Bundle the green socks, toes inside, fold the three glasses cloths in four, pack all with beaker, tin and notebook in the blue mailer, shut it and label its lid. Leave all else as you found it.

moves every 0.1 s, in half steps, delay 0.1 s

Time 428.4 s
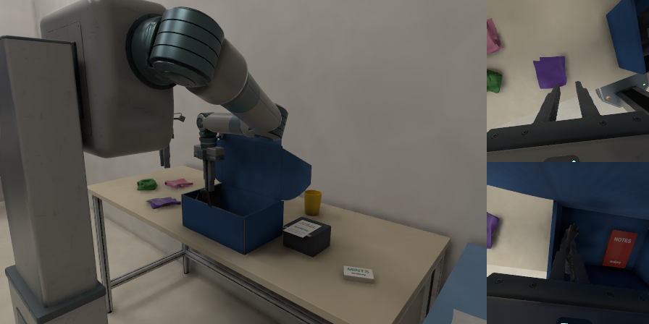C513 R468599553500600500573500432009e520523485 L417584589501600499554499416036e340481572

hold
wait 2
R505506493
R508516489
R514530484e507512491
R519540479
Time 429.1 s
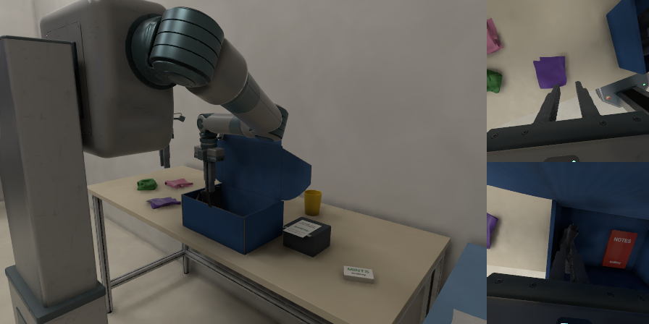C513 R469601552500600500573500432009e521525484 L416584589501600499554499416036e340481572

R524544475503500505500
R526544471507500507500
R531540470509500509500
R533540466509500509500
R533538466509500509500
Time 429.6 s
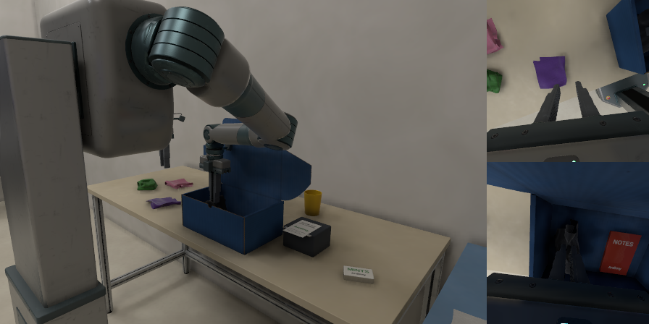C513 R475611547496600503573505432009e529532476 L416584589501600499554499416036e340481572

R531538466509500509500
R531536466509500509500
R533536466509500509500e544524446
R535534467511500510500e545522444
R533532466510500512500
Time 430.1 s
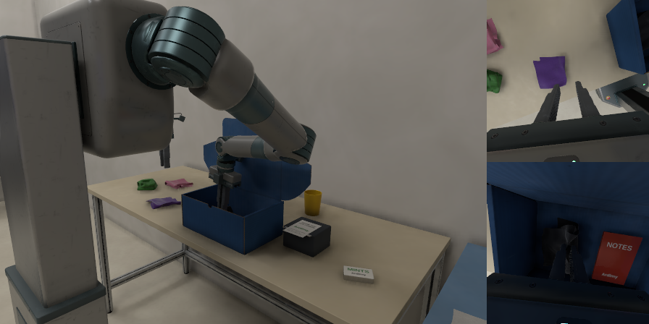C513 R482619540489599510572515433009e540538463 L416584589501600499554499416036e340481572

R531532466508500511500
R531530468509500509500
R524522475507500507500
R517516482
R510506489502500502500
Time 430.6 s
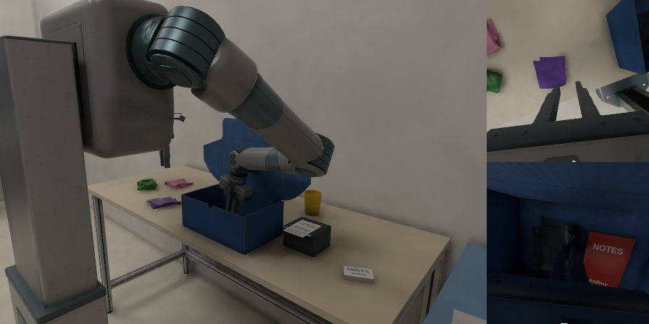C513 R489626534482597517571525434009e547543452 L417584589501600499554499416036e340481572

hold
R501500496
hold
hold
R507496491497500495519
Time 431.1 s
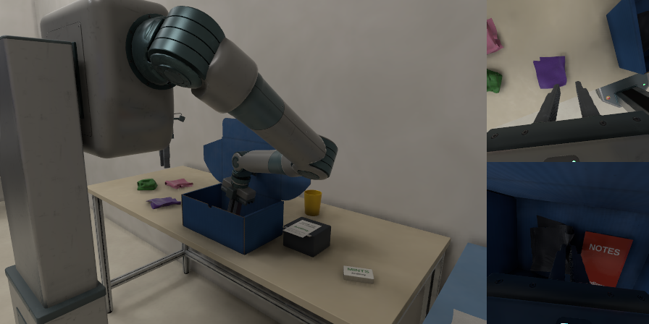C513 R489627533481597517571526434009e547543451 L416584589501600499554499416036e340481572

R514490486494500489528
R514472486490500484500
R510452487486500484500
R505436493486500486500e498454544
R503430492488502488504e500452540
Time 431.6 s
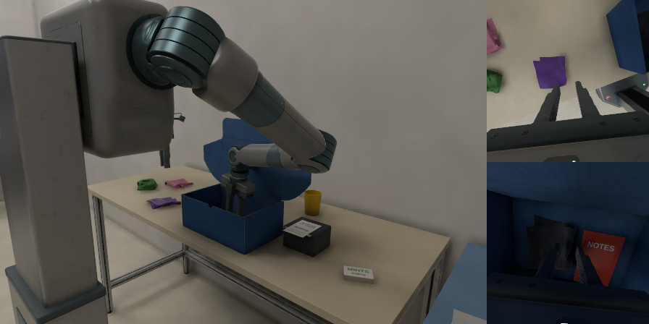C513 R492620531490599510573513433037e547537456 L416584589501600499554499416036e340481572

R505426493491502491500e505452533
R503426490493502493500
R505426491493502493500
R503428490493504495503
R505430493495504495500
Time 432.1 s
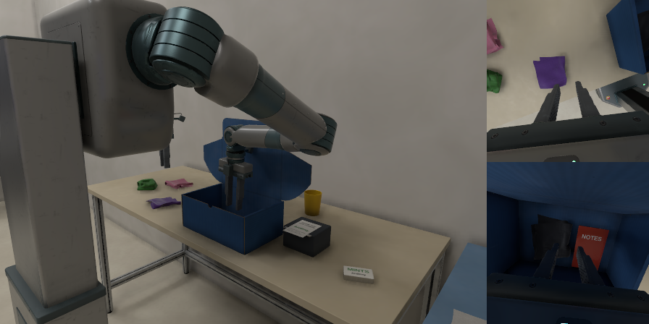C513 R493604530497600504572505431044e549528462 L417584589501600499554499416036e340481572

R503436490495504495500
R503448492495502495500
R501462494
R503478496498500498500
hold
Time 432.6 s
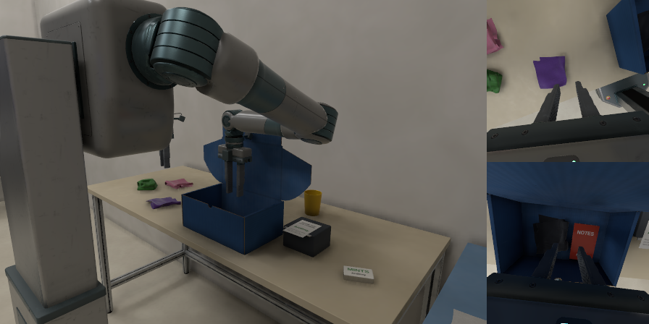C513 R493594529500600501571501429044e550522465 L416584589501600499554499416036e340481572

hold
hold
R489506506500500500494
R477516517500498498479
R461528535
R451538547503496496486e441514546
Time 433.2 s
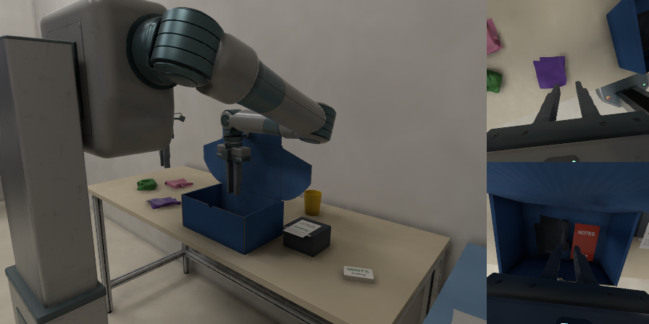C513 R491595531501600500571500430023e546523468 L417584589501600499554499416036e340481572

R445544557505496497500e430516551
R445548559505496497500e426518548
R447554559505496497500e419524545
R449560561507498497492e415526542
R453566558507500495500
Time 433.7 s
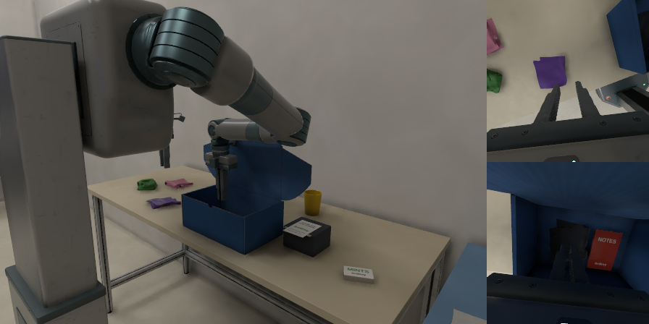C513 R479607544503600502573499432000e529528478 L416584589501600499554499416036e340481572

R460570551507500495500 L501498496
R471574534507500497500
R485574520
R495562509504500499500
R499546504
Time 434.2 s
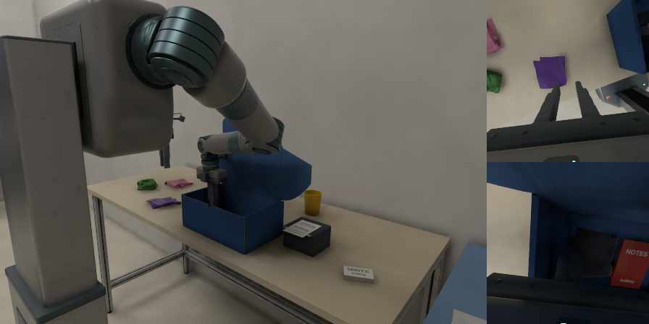C513 R472623553505600505573500432000e515535481 L416584589501600499554499416036e340481572

R500524500
R500510498
hold
hold
hold
